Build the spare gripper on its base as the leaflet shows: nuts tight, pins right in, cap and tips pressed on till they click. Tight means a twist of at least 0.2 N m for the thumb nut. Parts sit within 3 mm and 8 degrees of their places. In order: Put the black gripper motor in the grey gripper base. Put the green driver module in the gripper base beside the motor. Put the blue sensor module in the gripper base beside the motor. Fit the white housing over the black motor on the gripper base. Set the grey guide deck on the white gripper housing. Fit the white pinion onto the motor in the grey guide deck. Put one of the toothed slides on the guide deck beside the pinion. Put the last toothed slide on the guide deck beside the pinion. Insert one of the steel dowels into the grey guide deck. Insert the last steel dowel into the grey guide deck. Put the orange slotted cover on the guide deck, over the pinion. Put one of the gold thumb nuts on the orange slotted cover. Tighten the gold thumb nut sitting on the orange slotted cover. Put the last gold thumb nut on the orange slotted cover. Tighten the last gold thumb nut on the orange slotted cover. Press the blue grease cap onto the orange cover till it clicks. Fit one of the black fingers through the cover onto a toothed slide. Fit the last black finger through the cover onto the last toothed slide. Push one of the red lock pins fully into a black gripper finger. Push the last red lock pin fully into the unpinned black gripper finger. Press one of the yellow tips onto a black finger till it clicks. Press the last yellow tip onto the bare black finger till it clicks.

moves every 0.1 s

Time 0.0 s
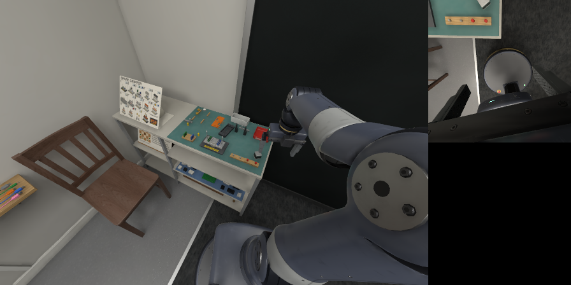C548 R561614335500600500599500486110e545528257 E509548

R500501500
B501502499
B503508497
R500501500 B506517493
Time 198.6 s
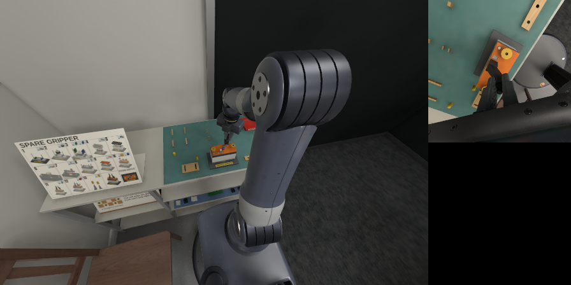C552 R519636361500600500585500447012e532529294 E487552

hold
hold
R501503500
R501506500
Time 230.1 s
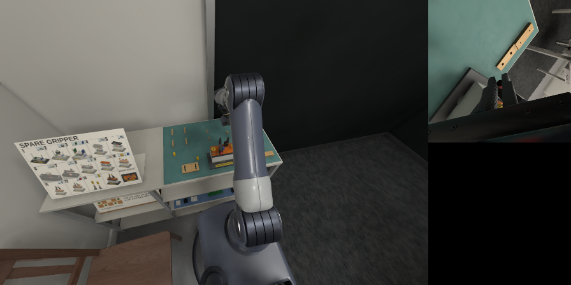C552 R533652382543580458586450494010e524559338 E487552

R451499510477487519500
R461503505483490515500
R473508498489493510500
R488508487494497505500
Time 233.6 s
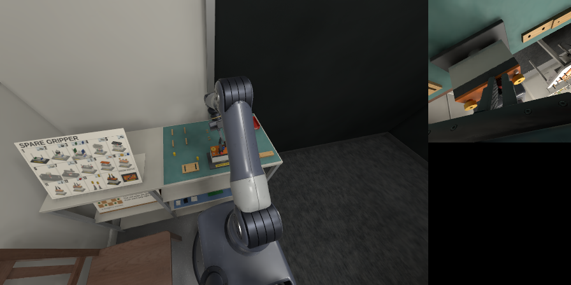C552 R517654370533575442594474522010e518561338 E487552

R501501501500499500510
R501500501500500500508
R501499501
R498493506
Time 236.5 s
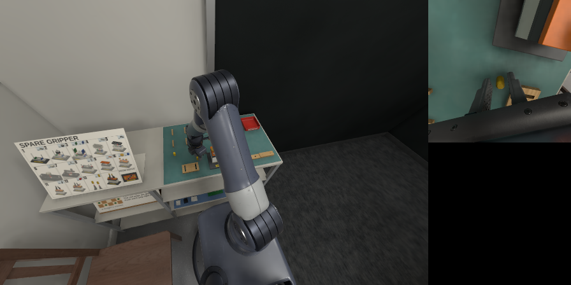C552 R478680360500600500569500427028e505550322 E487552

hold
R501501499500500500494
hold
R502501499500500500494
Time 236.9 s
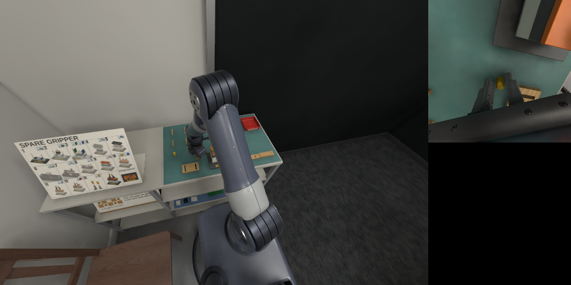C552 R478680360500600500569500427022e505550322 E487552

R502500500
R501500500500500500494
hold
R501501500500500500495
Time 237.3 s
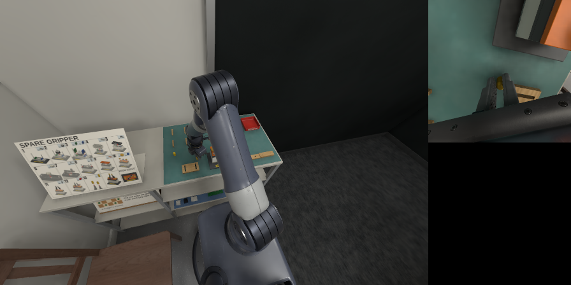C552 R478680360500600500569500427013e505550322 E487552

hold
R502501500501500500496
R501501499501500500504
R501501499
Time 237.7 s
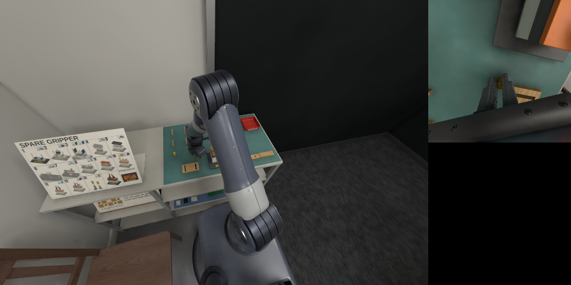C552 R478680360500600501569501427011e504550322 E487552

hold
hold
R502490500
R502477500499501500500
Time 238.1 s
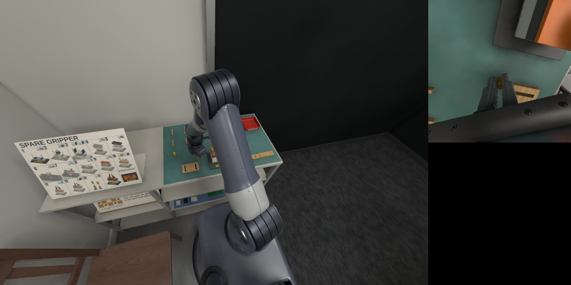C552 R479677360500600501568501427010e505549321 E487552

R504462499499505500500
R508451499499510500500
R515446499499513500504
R521445500499515500500
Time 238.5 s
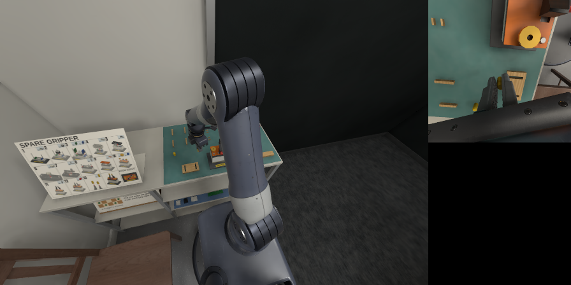C552 R483655360500600500556500417010e513539310 E487552

R528448500499516499500
R534452500499516499500
R539455500499516499500
R541459500498515499500
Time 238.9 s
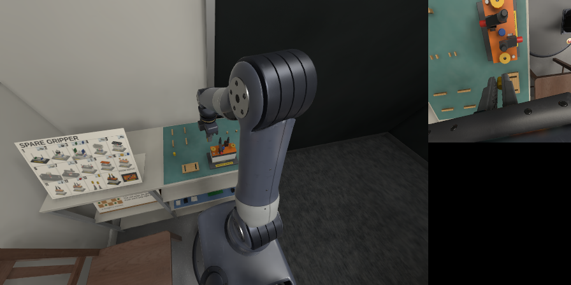C552 R498634360500600498535498406010e525531297 E487552

R538467500499511499500
R531478500499507499500
R522492500499505499500
R514503501
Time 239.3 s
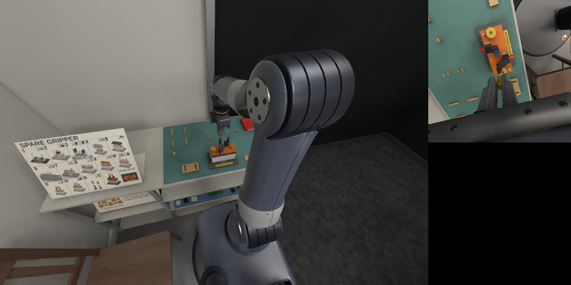C552 R509626360501600497524497403010e530529290 E487552

R507507501500501499500
hold
R501502500
hold
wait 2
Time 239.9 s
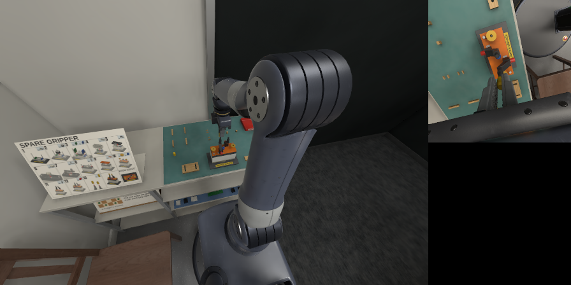C552 R510628360502600497524497403010e530529291 E487552

R502504499
R502507499
R502507500
R501505500
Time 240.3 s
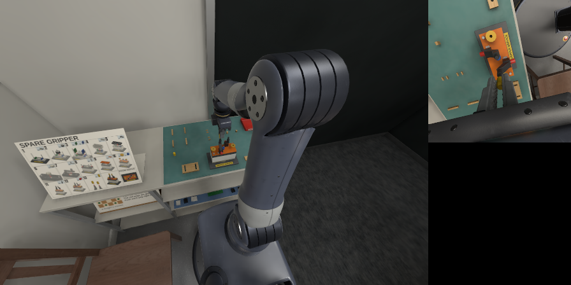C552 R510630360502600497524497403011e530529292 E487552

R501505500
R502505499500500500504
hold
hold
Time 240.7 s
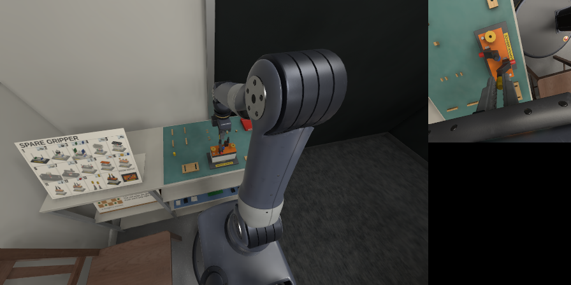C552 R510631360502600497524497403012e530529292 E487552

R501501500501500501504
hold
R501501500500500500500
hold
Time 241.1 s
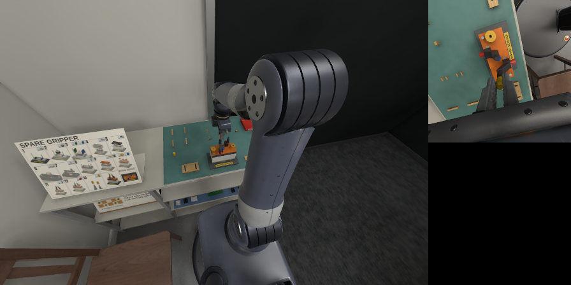C552 R510631360502600498524497403013e530529292 E487552

hold
hold
R502504500500500500490
R502507500
R501509499
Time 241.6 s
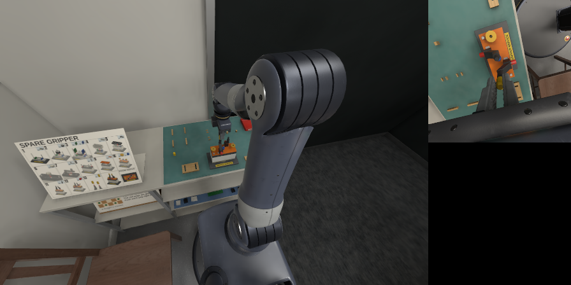C552 R510632360502600498524498403013e530529293 E487552

R501510499
R502510499
R502510499
R502511498
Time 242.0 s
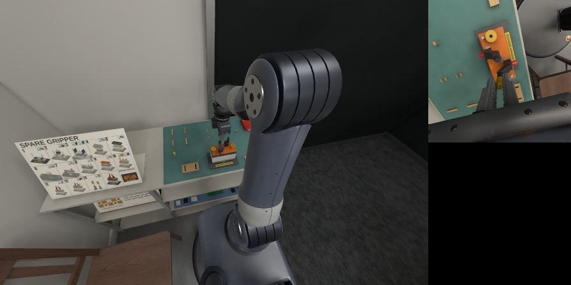C552 R510634360501600498524498403013e529530294 E487552

R502510498
R502509498
hold
hold
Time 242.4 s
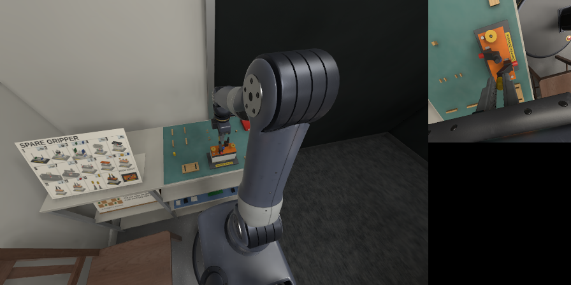C552 R510635360501600498524498403013e529530294 E487552

R502507498
hold
R502503498
R502500498
R502498499
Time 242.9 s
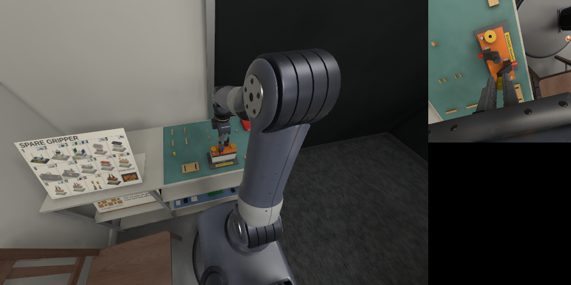C552 R510635360502600498524498403013e529530294 E487552

R501497500
R501497500
hold
hold
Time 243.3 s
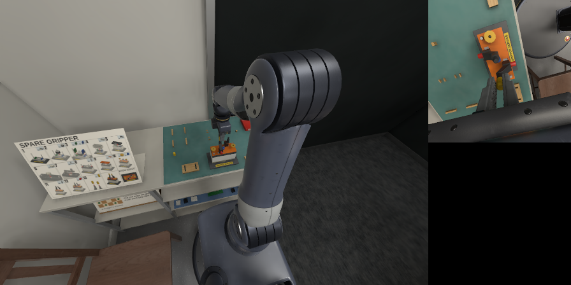C552 R510634359502600497524497403013e529530294 E487552

hold
R502500498502500501504
R502501496504500502500
R502503496503500501500
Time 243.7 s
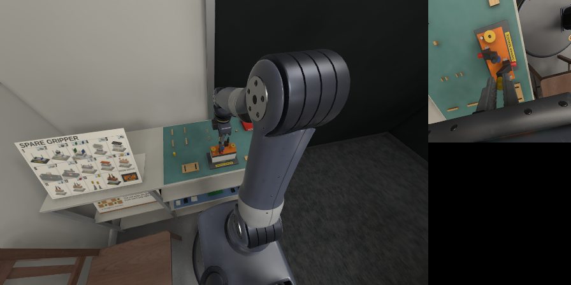C552 R510634359500600501524501403013e530529292 E487552

R502504498
R501503501
R501502501500500500510
R501502501500500500506
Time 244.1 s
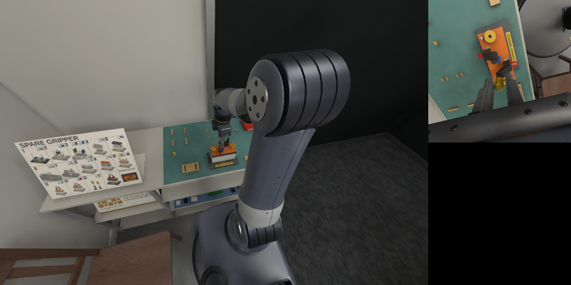C552 R510635359501600502524502403023e530529291 E487552

R501500500
R502491500
R500481500500500500509
R492482501
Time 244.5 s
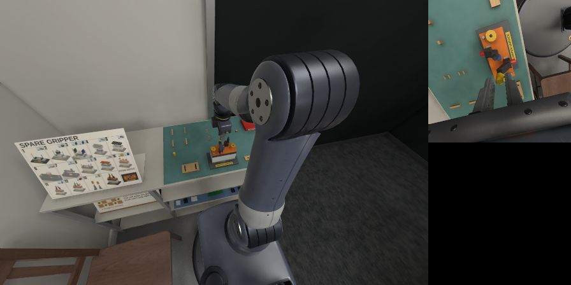C552 R509629359501600502524502403025e530528289 E487552

R482490502
R468504504
R455517506
R448525507
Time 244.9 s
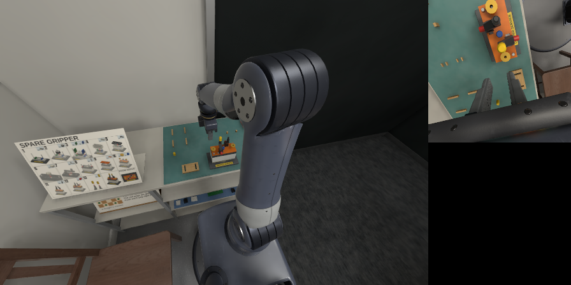C552 R493632361501600502524501403028e526530293 E487552

R445527507500500501500
R444529506
R444530507
R444531507
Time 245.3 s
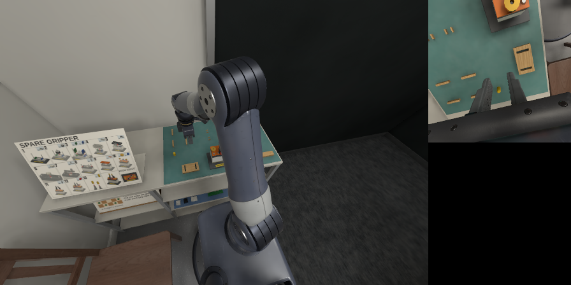C552 R469645364501600501524501403028e512537305 E487552

R447531506
R452535505
R459539505500500501500
R470541504
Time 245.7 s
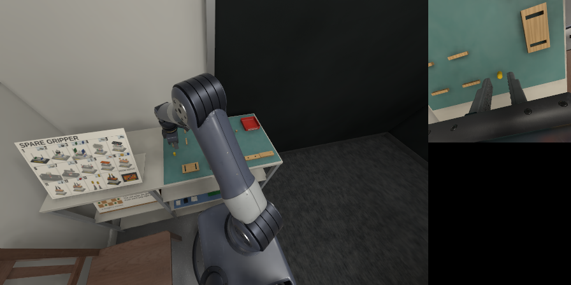C552 R448660366501600501524501403028e497549314 E487552

R480539503
R490531501
R496522500500501501500
R500512500
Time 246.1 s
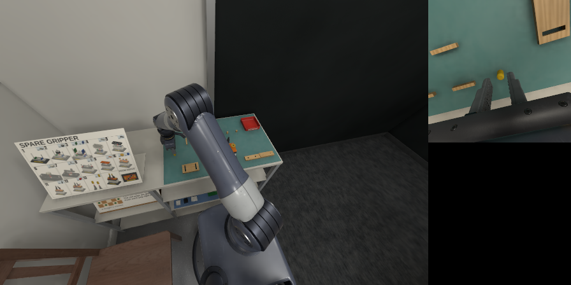C552 R444672366500600501523501403028e490557320 E487552

hold
R501501499
R501501499
hold
hold
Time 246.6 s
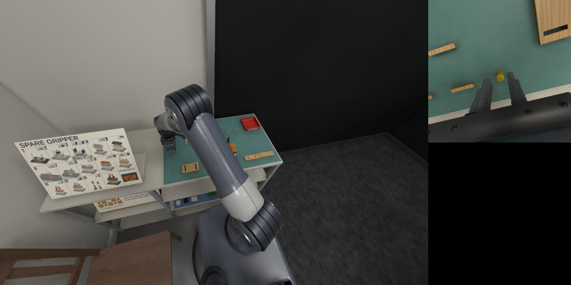C552 R444673366500600501523501403028e490558320 E487552

hold
hold
hold
R502499500
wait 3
R500507499
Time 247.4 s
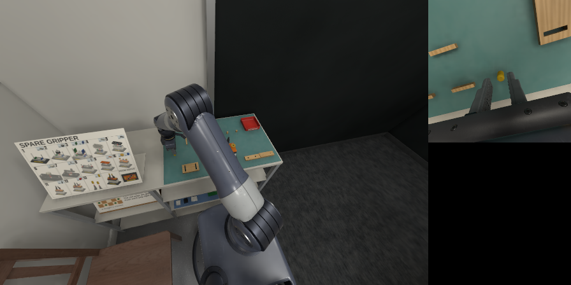C552 R444672366500600501523501403028e490558320 E487552

R500513498
R500515498
R501513499
R501510500
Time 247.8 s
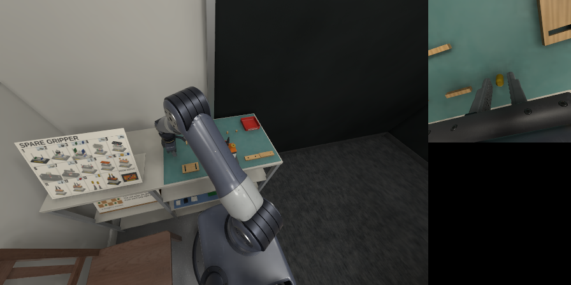C552 R444678366500600501523501403028e488561322 E487552

R501507499
hold
hold
R502500500500499500494
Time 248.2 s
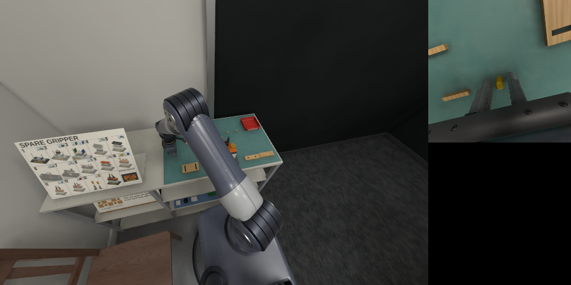C552 R444680366500600501523501403028e487562322 E487552

hold
R501501499500500500494
R501500499
R501500499500500500494
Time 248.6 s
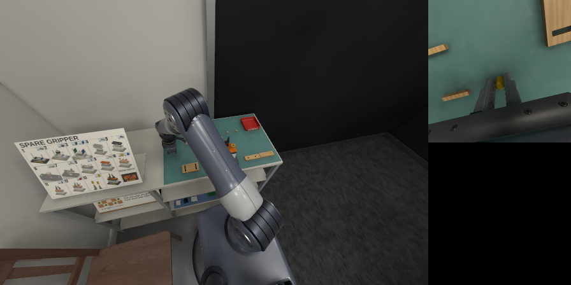C552 R444680366500600501524501403018e487562322 E487552

hold
R501501500500500501495
hold
hold
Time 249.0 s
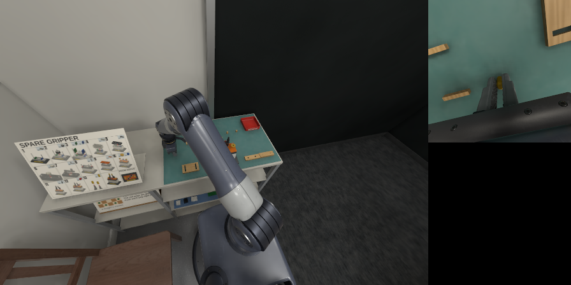C552 R444680366500600501524501403011e487562322 E487552

hold
R502489499500500500497
R503477499500500500497
R508465499500500500497
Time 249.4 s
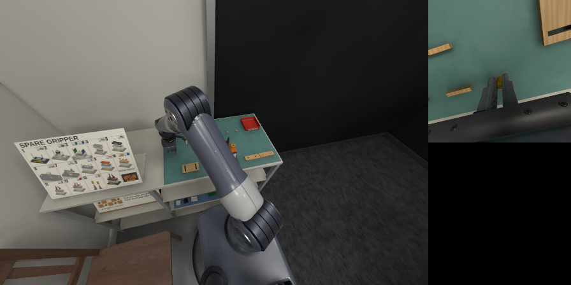C552 R444675366500600501524501403011e489559321 E487552

R515460498500500500497
R525458498501500500497
R534460497501500500497
R542462496500500500497
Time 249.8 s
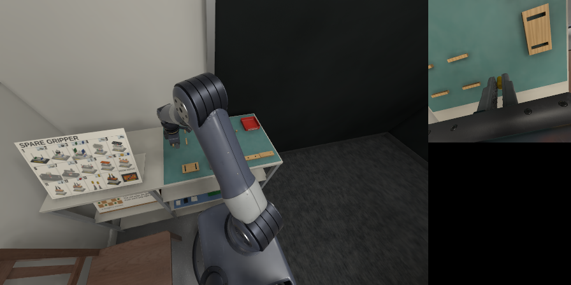C552 R454657365499600502524502403011e499547314 E487552

R549466495500500500497
R553468495500500500497
R555470495500500500497
R555471495501501500497
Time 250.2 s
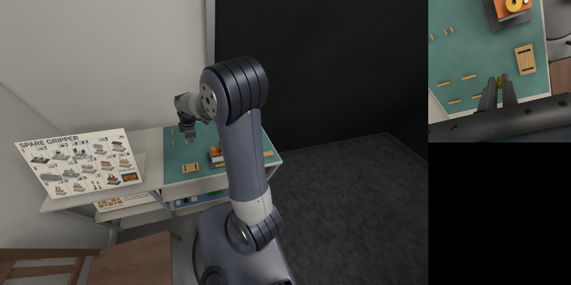C552 R475643363499600502524502403011e515536304 E487552

R556470495501501500497
R556470495500500499497
R556471496500500499497
R555473496501500500497
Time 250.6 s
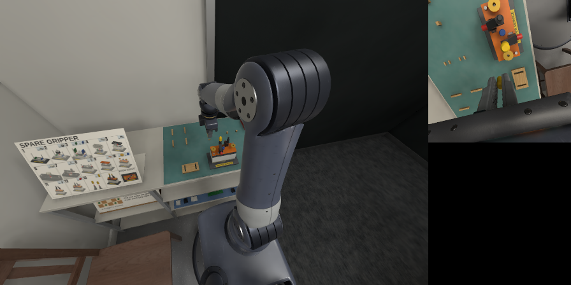C552 R499629362499600504523504403011e528529292 E487552

R551477496500500500497
R543488497500500499497
R535501498500500499497
R522511499500500499497
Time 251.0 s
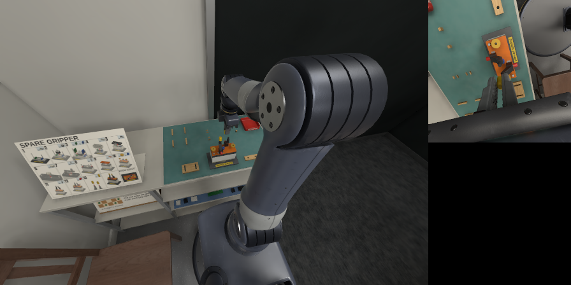C552 R517624360498600504523505403010e533527285 E487552

R511514500500500500497
R504511500500500500497
R502506500500500499497
R501503500500500499497
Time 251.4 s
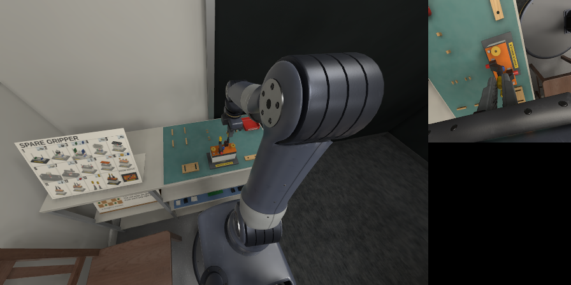C552 R520628360499600504523504403010e533528286 E487552

R501501500500500500497
hold
hold
R502504500
R502507501
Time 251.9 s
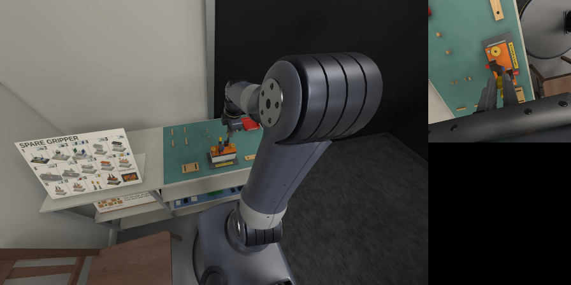C552 R520628360499600504523504403012e533528286 E487552

R502507501500500500504
R502505500
R502505500
R501505500
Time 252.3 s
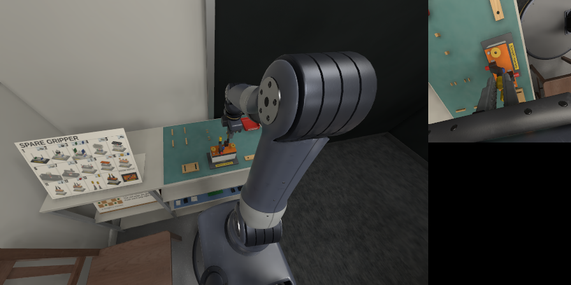C552 R520630361499600504523504403013e533528288 E487552

hold
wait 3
R502501500500500500504
R502502501
hold
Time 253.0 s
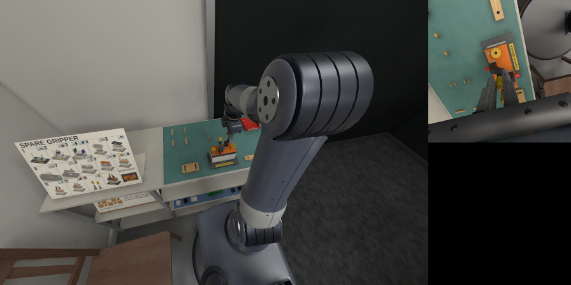C552 R520631361499600504523504403013e533528288 E487552

hold
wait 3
R501504500500500500490
R501508500
R501510500
